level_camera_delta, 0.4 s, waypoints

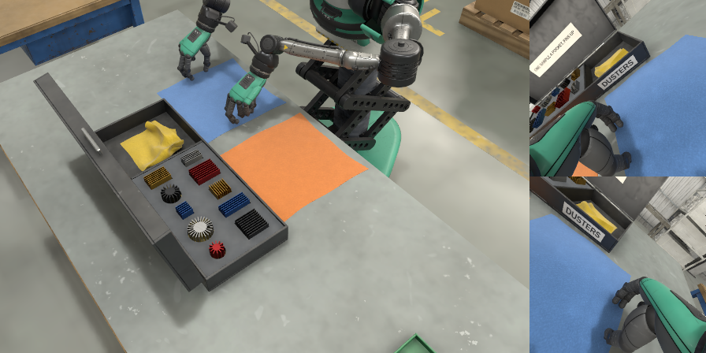R -233 979 1266, 1 100 0, -79 0 -61, 42, tips 15 19 125, 24 75 126, 7 76 125, -10 40 66, -22 39 60. L -88 982 1072, 1 100 -1, 79 0 61, 42, tips 15 -18 124, 24 -75 125, 6 -75 125, -10 -40 66, -22 -39 60. Base. Camera 1003, -2 76 65, 100 2 0

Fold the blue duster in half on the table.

R499509501500500500501t500501500i500499500m500500500r500500500l500500500 L500507501500500500500t500500500i500500500m500500500r500500500l500500500 B500500500
